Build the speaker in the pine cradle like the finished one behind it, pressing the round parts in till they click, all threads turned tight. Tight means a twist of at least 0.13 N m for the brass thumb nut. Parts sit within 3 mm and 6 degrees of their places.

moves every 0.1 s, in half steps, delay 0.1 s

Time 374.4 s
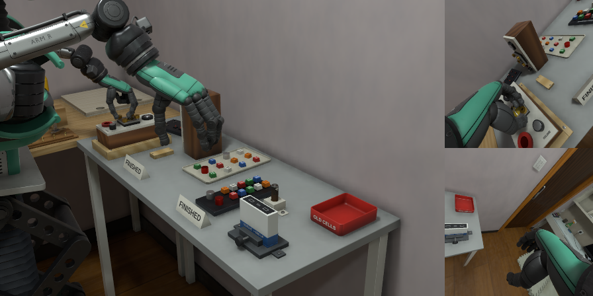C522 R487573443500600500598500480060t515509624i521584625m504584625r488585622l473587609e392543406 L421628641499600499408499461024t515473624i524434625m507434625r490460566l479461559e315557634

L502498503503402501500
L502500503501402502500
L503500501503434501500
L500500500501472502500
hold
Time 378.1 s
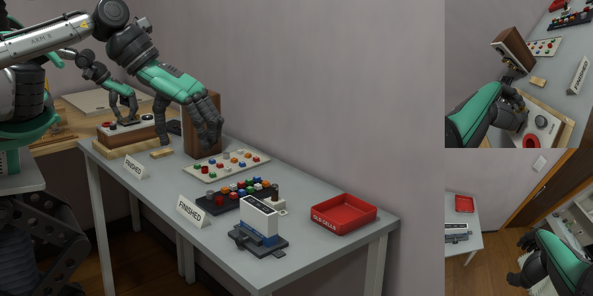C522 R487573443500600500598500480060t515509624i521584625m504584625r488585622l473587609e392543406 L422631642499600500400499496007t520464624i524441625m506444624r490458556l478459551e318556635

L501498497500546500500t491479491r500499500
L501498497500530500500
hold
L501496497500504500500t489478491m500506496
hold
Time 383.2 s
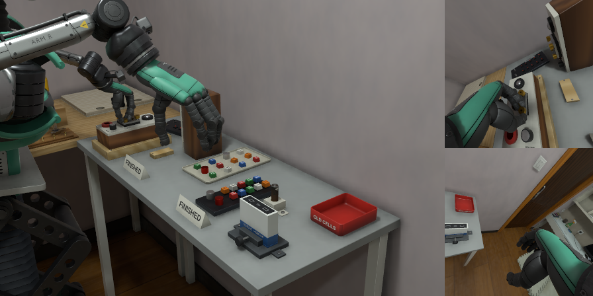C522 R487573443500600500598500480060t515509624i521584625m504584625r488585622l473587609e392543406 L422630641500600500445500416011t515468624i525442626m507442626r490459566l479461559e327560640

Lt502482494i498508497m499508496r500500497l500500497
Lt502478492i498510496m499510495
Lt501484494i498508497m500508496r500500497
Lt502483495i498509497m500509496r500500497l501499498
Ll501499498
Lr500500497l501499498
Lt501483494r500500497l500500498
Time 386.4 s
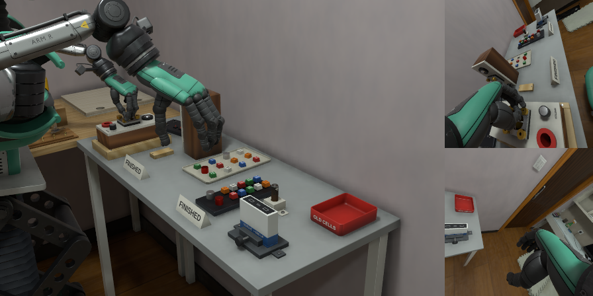C522 R488573443500600500598500480060t515509624i521584625m504584625r488585622l473587609e392543406 L423630642501600500408501539000t508457621i524444625m506448624r490457556l478458551e322558638

L492496496t501498499i501500500m500501499
L492490496t500500499i501498499m499500499
L492484496i500498500m499500499
L495484496t499498500i500499500m500503499
L499490498501502502500t501505501i499496500m500495500r500502502l500501502
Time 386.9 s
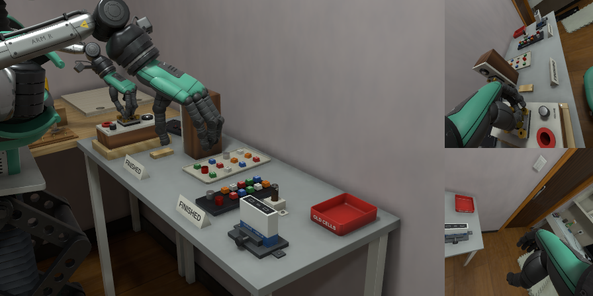C522 R487573443500600500598500480060t515509624i521584625m504584625r488585622l473587609e392543406 L422627641501600500408501539000t509458621i525442625m506446624r490457556l478458551e321558637

Lt503512503i499492500m500489501r500501504l500501503
Lt504513502i499492500l501503504
L500500500500498500500t504510502m500492501r500501506l501501505
Ll500500503
L497500499r500501505l500500503
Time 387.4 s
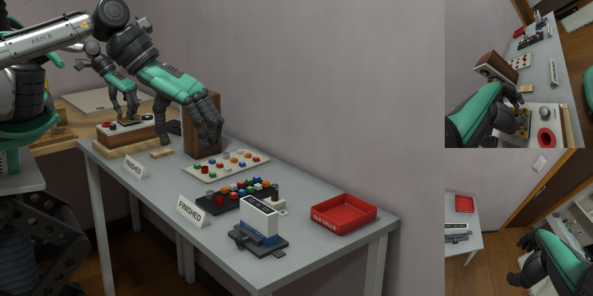C522 R487573443500600500598500480060t515509624i521584625m504584625r488585622l473587609e392543406 L422627641500600500408500540021t514471624i524434625m506435625r490460562l479461556e321557637

Lt501501500r500500502
L500500500r500500502
L500500500500486500500l501500501
L500500500501454502500
L499500498501430502500
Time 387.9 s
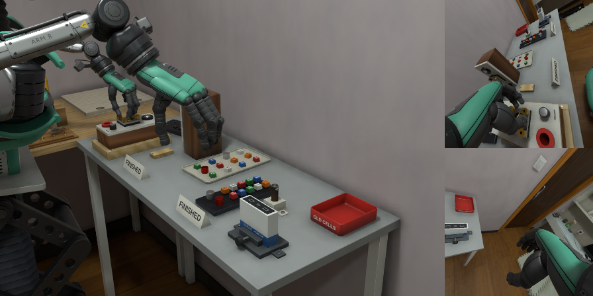C522 R488573444500600500598500480060t515509624i521584625m504584625r488585622l473587609e392543406 L422627641500600500405500532023t515472624i524434625m506434625r490460566l479461559e320557637

L499500498500422500500e477496487
L501498497499424498500
L502498499500424500500
L502502499500418500500
L503500501502412499500
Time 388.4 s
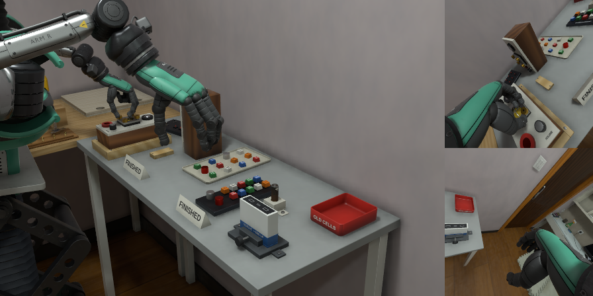C522 R487573443500600500598500480060t515509624i521584625m504584625r488585622l473587609e392543406 L422627641499600499407499464023t515472624i524434625m506434625r490460566l479461559e316556634

L503498501502404499500
L503498501501400502500
L501504502501426502500
L498512501501466502500
L496518501
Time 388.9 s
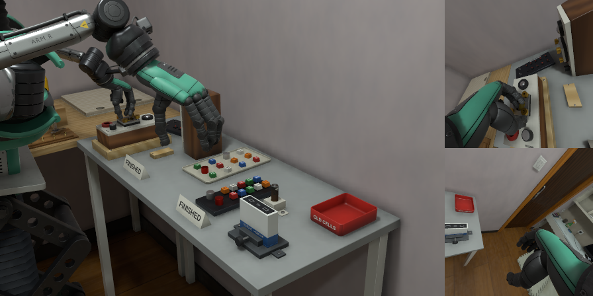C522 R488573443500600500598500480060t515509624i521584625m504584625r488585622l473587609e392543406 L423627641500600499456500410023t515472624i524434625m506434625r490460566l479461559e329560641

L497518499i499501500m500501500
L500512500t500497500i500505500m500505500
L501506502i500505500
Lt500497501i500505500m500505500
Lt500497501i500505500m500505500
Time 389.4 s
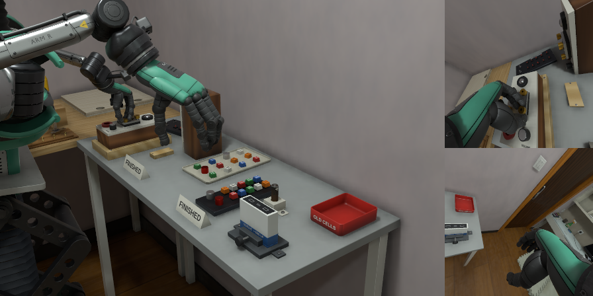C522 R487573443500600500598500480060t515509624i521584625m504584625r488585622l473587609e392543406 L422631641500600499457499410016t515470624i524438625m506438625r490460566l479461559e330561642

Lt500497500i500505500m500505500
Lt500495500i499500500m500505500
Lm500501500
Lt501492498i499506498m500503498r500500499
Lt502484494i499511497m500507496r500500497l500500498
Lt502482493i498512496m500509495
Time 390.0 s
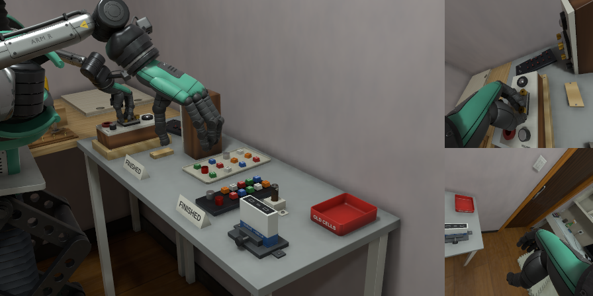C522 R487573443500600500598500480060t515509624i521584625m504584625r488585622l473587609e392543406 L422631641500600500457499410010t515466625i524440626m506442626r490460566l479461559e330561642

L500498500500514500500i498512496m499510495r500500497l501500497
L500498500500532500500i498511496m499509496r500500497
L498498501500544500500t502482494l501499498
L498498501499548498500r500500497l500500498
L500498500499548498500l500500498
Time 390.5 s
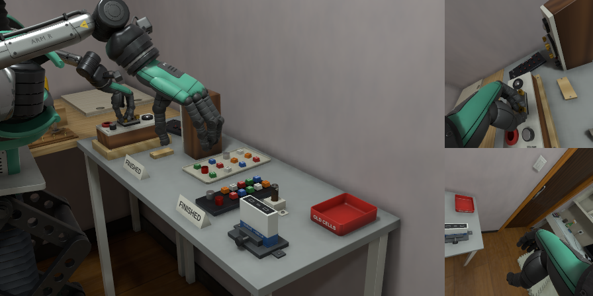C522 R487573443500600500598500480060t515509624i521584625m504584625r488585622l473587609e392543406 L422631641499600500437499423007t517465624i525442625m505444625r490460561l479460555e326559640

L500498500502546499500t499480493i497511496r500499497l500500498
L501498497502546499500t497479492i497512496r500499497l500499498
L501498497500548500500t496477491i496514495m500508496l500499498e478498488
L501498497498548501500t495476490i496516494r500499498
L501500497498548501500l500499499
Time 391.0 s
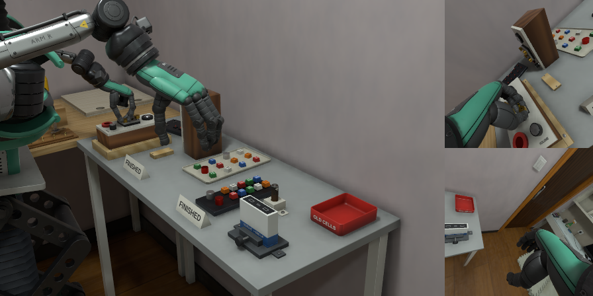C522 R487573444500600500598500480060t515509624i521584625m504584625r488585622l473587609e392543406 L422631641500600500410500456006t521464624i524440626m505446624r490459557l478460552e318557636

L501500497500550500500t492477490i497518493r500499499l500499499
L499500496500550500500i498516494m500505497r500499499
L499498496500548500500t491476489i498518493
L502498496500548500500t495477490i497520492m501503498r499498499
L504498495500550500500
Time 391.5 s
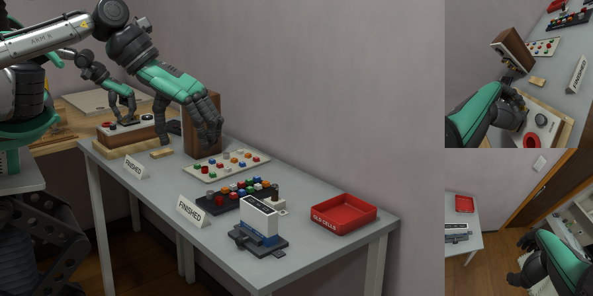C522 R487573444500600500598500480060t515509624i521584625m504584625r488585622l473587609e392543406 L421631642500600500400500498003t517463624i525439626m505450623r490458556l478459551e317556635

L503498493498548501500m501501499
L503498493498536501500m500499500
Lt502480492i496521492m500497502
Lt502479491i496522491m500498502
hold
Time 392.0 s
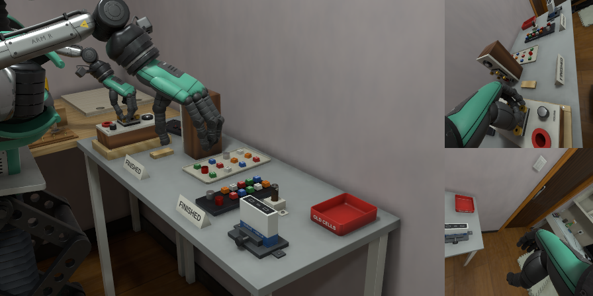C522 R487573444500600500598500480060t515509624i521584625m504584625r488585622l473587609e392543406 L422631642500600500403500526001t512462623i524439627m505452621r490457556l478458551e320557637

L500500493498502501500t502480492i496520492
Lt501491497i498509497m500499501
Lt500500499i499499500m500499500
Lt500501500i499498500m500498500
Lt500501500i499498500m500497500
Lt500501500i500498500m500496501
L498500494t500503500i500496500m500493502
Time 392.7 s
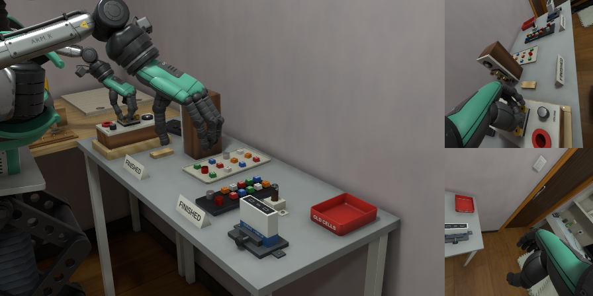C522 R487573444500600500598500480060t515509624i521584625m504584625r488585622l473587609e392543406 L422631642501600500404501526005t512465624i524437627m505452620r490457556l478458551e320557637

L498492494t501508500i500495499m501482504r500502504l501501504
L498478494t502507501i499497499m501478505r500501503l500501503
L498480494t502505501i499499499m501479504r500502507l501502506
L499490498t502502501m501493502r500501504l500501503
Li500501500m500502500r500500504l500500503
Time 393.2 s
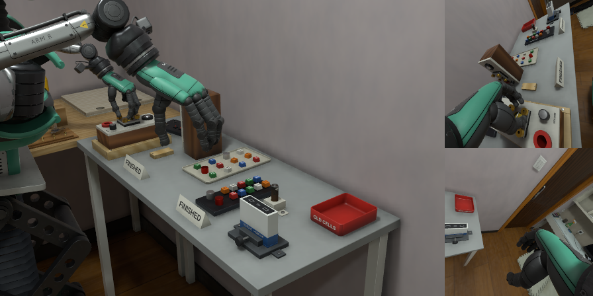C522 R487573443500600500598500480060t515509624i521584625m504584625r488585622l473587609e392543406 L422627641500600500404500527026t514473624i524433625m506429625r490459561l478460556e319557636

Lt501500500r500500502l500500502
Lr500500502
L500486500500486500500r500500502
L501464502501470502500r500500502l501500501
L508458504501452502500
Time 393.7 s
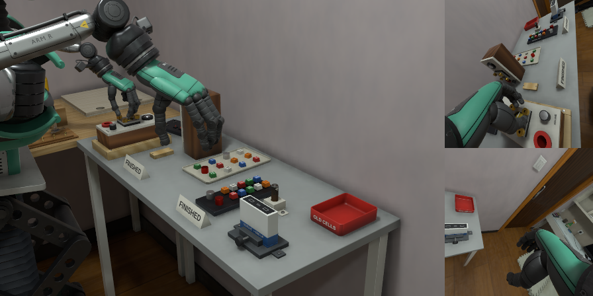C522 R488573444500600500598500480060t515509624i521584625m504584625r488585622l473587609e392543406 L422625641500600500402500520024t515473625i524434626m506433625r490459565l478461558e318556636

L517464511500438500500r500501501
L523478516500432500500
L531490520500430500500
L532506522500434500500
L528518520502444499500
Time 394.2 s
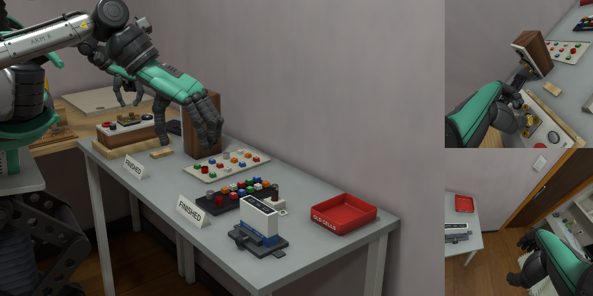C522 R487573443500600500598500480060t515509624i521584625m504584625r488585622l473587609e392543406 L428619645500600500407500464024t515473625i524434626m506433625r490460566l479461559e319556636

L518528512502462499500
L508536504500482500500
L501528502
L500512500500498500500
hold
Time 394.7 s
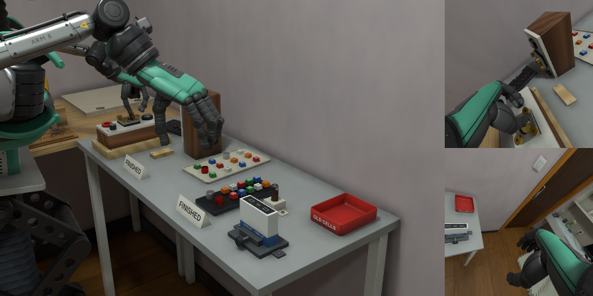C522 R487573443500600500598500480060t515509624i521584625m504584625r488585622l473587609e392543406 L431626647500600500418500443024t515473625i524434626m506433625r490460566l479461559e326559640

hold
L500500500500460500500
L500500500500418500500
L503500501500398500500e577526525
L503500501501396502500
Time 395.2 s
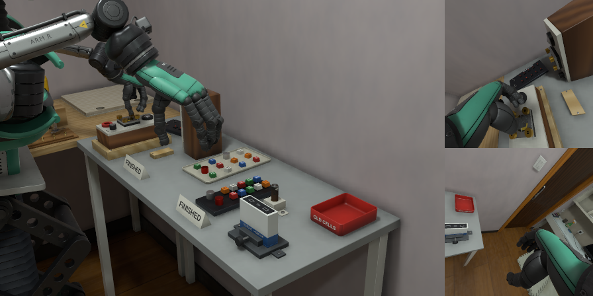C522 R487573443500600500598500480060t515509624i521584625m504584625r488585622l473587609e392543406 L431626647500600499445499417024t515473625i524434626m506433625r490460566l479461559e331561642

L503498501503396501500
L502498499501396502500
L503498501501396502500e599524504
L503500501499398503500e593514498
L503500498499398503500e587482497
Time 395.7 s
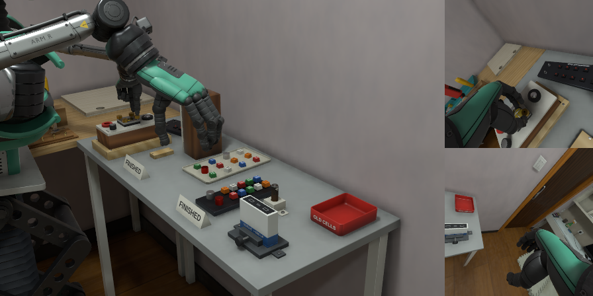C522 R487573443500600500598500480060t515509624i521584625m504584625r488585622l473587609e392543406 L432626647501600500536499407024t515473625i524434626m506433625r490460566l479461559e355568646

L502500499499404503500e574458496
L501494502501438502500
hold
hold
L498500501500500500500
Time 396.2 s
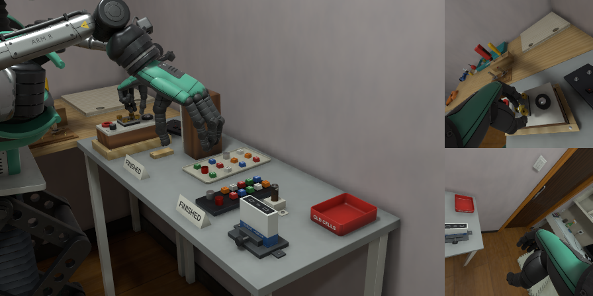C522 R488573443500600500598500480060t515509624i521584625m504584625r488585622l473587609e392543406 L432626647500600500580500439024t515473625i524434626m506433625r490460566l479461559e370564645

L500500500
hold
hold
hold
L499506498
L501514497e504498499
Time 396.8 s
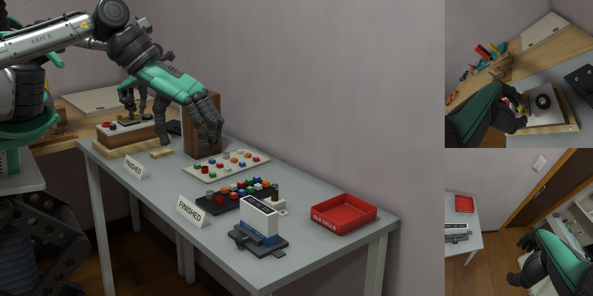C522 R487573443500600500598500480060t515509624i521584625m504584625r488585622l473587609e392543406 L432626647500600500580500439024t515473625i524434626m506433625r490460566l479461559e370564645

L502518499
L502516499
L500510500
L500504500
L500500500
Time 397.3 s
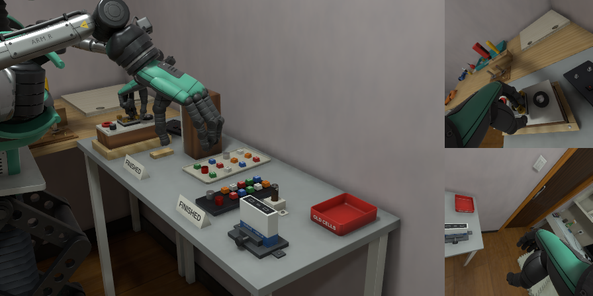C522 R487573443500600500598500480060t515509624i521584625m504584625r488585622l473587609e392543406 L432630647500600500580500439024t515473625i524434626m506433625r490460566l479461559e371564645

Lt500497500i500503500m500502500
Lt500495500i500506500m500505500
L498498501t500495500
Lt500495500i500506500m500505500
Lt500495500i500506500m500505500
Lt500495500i500506500m500505500
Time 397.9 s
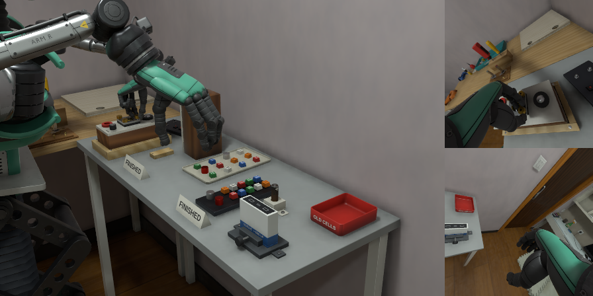C522 R487573443500600500598500480060t515509624i521584625m504584625r488585622l473587609e392543406 L432630647500600500580500439014t515468625i524440626m506438625r490460566l479461559e370564645

Lt500499499i500502499m500501500
Lt501493497i499504498m500502498r500500499
Lt501488495i498506497m500504497r500500497l500500498
Lt502484495i498508497m500506497
Lr500500497l501500497
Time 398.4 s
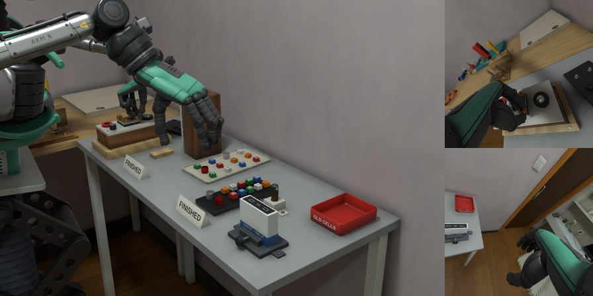C522 R487573443500600500598500480060t515509624i521584625m504584625r488585622l473587609e392543406 L432630647500600500580500439010t515466624i524442625m506440625r490460565l479461559e370564645

Lt502486496r500500497
Ll501499498
Lr500500497l500499498
L500500500500508500500
L497500499500544500500r500499497l500500498
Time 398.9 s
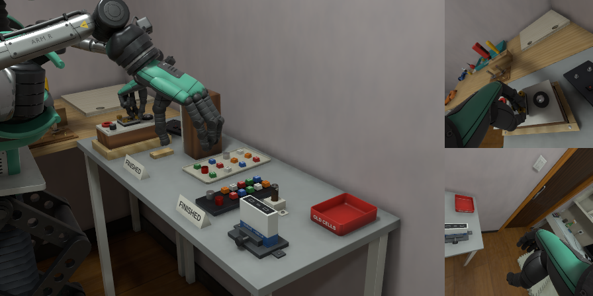C522 R488573443500600500598500480060t515509624i521584625m504584625r488585622l473587609e392543406 L432630647500600500579500439009t515465624i524443625m506440625r490460560l479460555e370564645

L497500499500584500500
L497500499500604500500r500499497l500499498e429482509
L497500499499608498500
L496500501499608498500
L497500499500608500500r500499499l500499499
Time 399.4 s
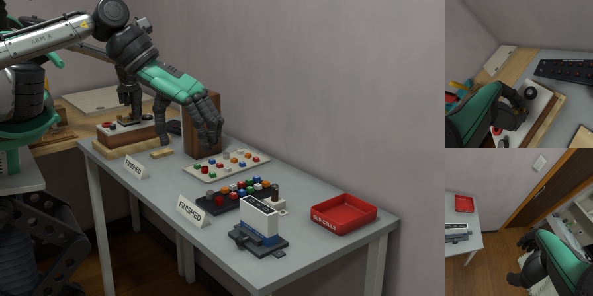C522 R487573443500600500598500480060t515509624i521584625m504584625r488585622l473587609e392543406 L432630647500600500510499401009t516465624i524442625m506441625r490459557l478459552e356561646

L498500501500608500500
L498500501499608498500
L497500499499604498500
L497500499499598498500
L500500500499590498500
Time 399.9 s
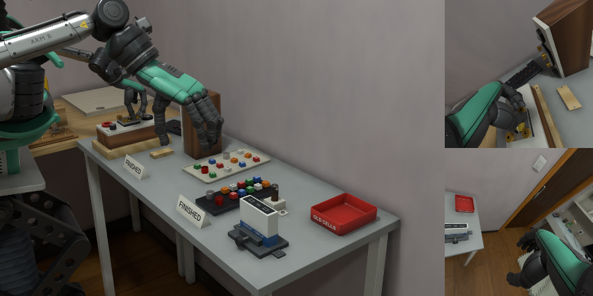C522 R487573443500600500598500480060t515509624i521584625m504584625r488585622l473587609e392543406 L431630647499600500423499436008t516465624i524442626m506440625r490458556l478458551e331560642

L500500500499584498500
L500500500497580499500
L500500500497578499500
L500500500499578498500t500487496r500499499
L500500500501580497500
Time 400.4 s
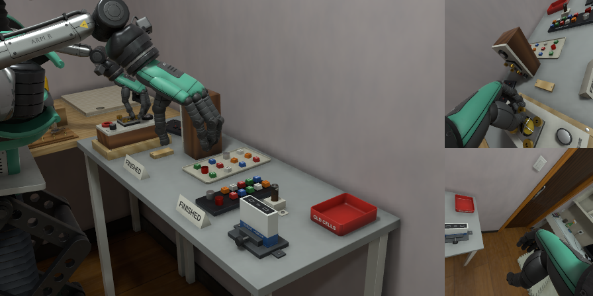C522 R487573443500600500598500480060t515509624i521584625m504584625r488585622l473587609e392543406 L431630647499600500400499506008t516465624i524442625m506440625r490458556l478458551e326560640

L500500500499588498500
L502500499499596498500e564500524
L502500499499604498500
L502498499502608499500
L502500499500608500500
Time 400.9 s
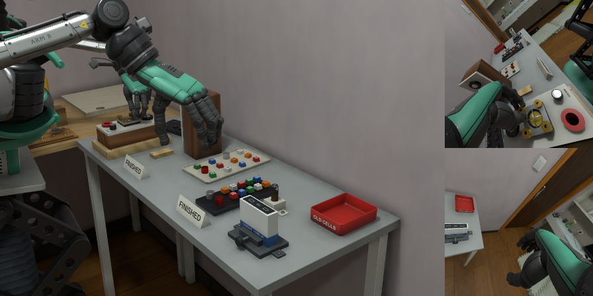C522 R487573444500600500598500480060t515509624i521584625m504584625r488585622l473587609e392543406 L431630648500600500439500579008t515465624i524443625m506441625r490457556l478458551e339560644

L502500499500610500500
L502500499500610500500e601500500
L502500499501610502500
L502500499503610501500
L501500497501604502500t500489496i499505498m500504498e569494488
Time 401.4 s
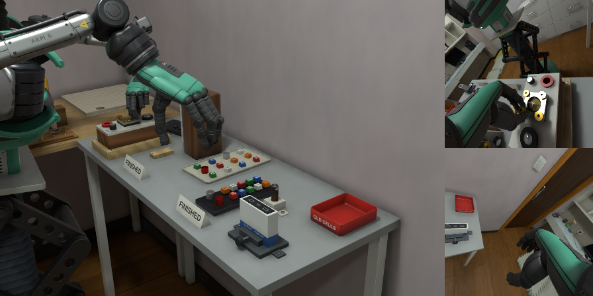C522 R487573444500600500598500480060t515509624i521584625m504584625r488585622l473587609e392543406 L432630647500600500534500594008t515465624i524443625m506441625r490457556l478458551e365561646

L501500497501570502500t500496499i500502500m500502500
L499500498501530502500t499500500i500499500m500499500
Lt499501500i500499500m500498500
Lt499501500i500498500m500497500
L500500500t499501500i500497500m500497500
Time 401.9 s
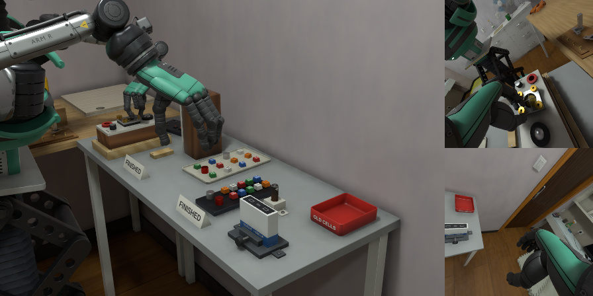C522 R487573443500600500598500480060t515509624i521584625m504584625r488585622l473587609e392543406 L432630647500600500569500572012t516468625i524441625m506440625r490457556l478458551e374560644

Lt499504499i500494500m500495500r500500501l500500501
Lt499506499i500494500r500502504l501502503
Lt500504500r500503505l501503504
L500492500t500502500m500498501r500502506l500501504
L500480500l500501502
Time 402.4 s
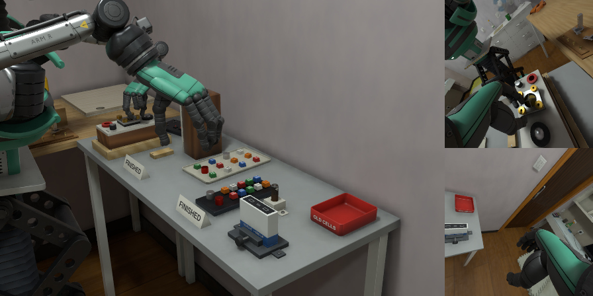C522 R487573443500600500598500480060t515509624i521584625m504584625r488585622l473587609e392543406 L432630647500600500569500572024t515473624i524434626m506435625r490460560l479460554e374560644

L498476501500476500500l500500502
L498486501500434500500r500500502
L498498501500404500500i499500500r500500502l500500502
L497500499500392500500r500500502e420498510
L497498499500390500500r500500502l500500502
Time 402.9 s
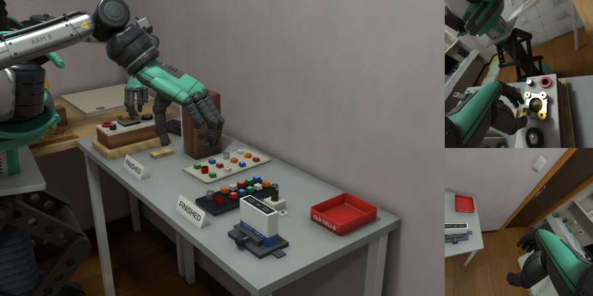C522 R488573443500600500598500480060t515509624i521584625m504584625r488585622l473587609e392543406 L432627647500600500525500597024t515473624i524434626m506434626r490460564l478460557e366560646

L497498499500390500500
L497500499500390500500l501500501
L499500498499390498500l501501501
L499500498499392498500
L498498497500394500500
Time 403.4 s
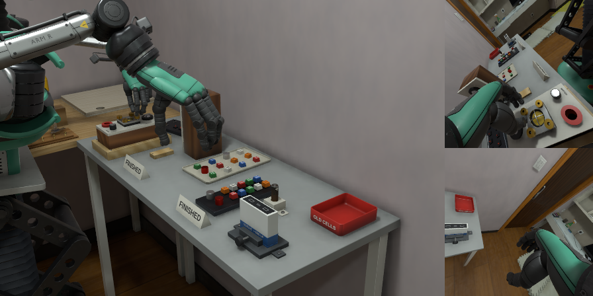C522 R487573443500600500598500480060t515509624i521584625m504584625r488585622l473587609e392543406 L431627647499600500431499573024t515473624i523434626m506434626r490460566l479461559e341560645

L498498497502400499500
L501500497502408499500
L501500497502416499500
L501500497500420500500
L502498499500420500500
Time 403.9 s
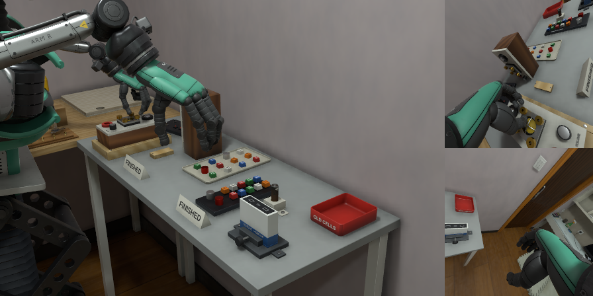C522 R487573443500600500598500480060t515509624i521584625m504584625r488585622l473587609e392543406 L430627647499600500400499496024t515473624i523434626m506434626r490460566l479461560e325559639

L502498499500416500500
L503498501502410499500
L503500501502404499500
L503500501501398502500e572502529
L503500501501392502500
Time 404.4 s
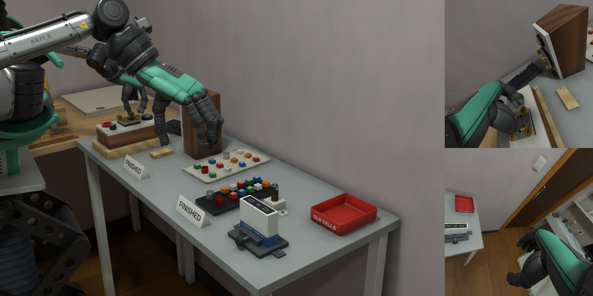C522 R487573443500600500598500480060t515509624i521584625m504584625r488585622l473587609e392543406 L431626646500600499434499425024t515473624i523434626m506434626r490460566l479461560e328560641

L502498503501390502500e609496526
L501502502499390503500
L502498503502390503500
L500500500501390504500
L500500500501390504500e590508495
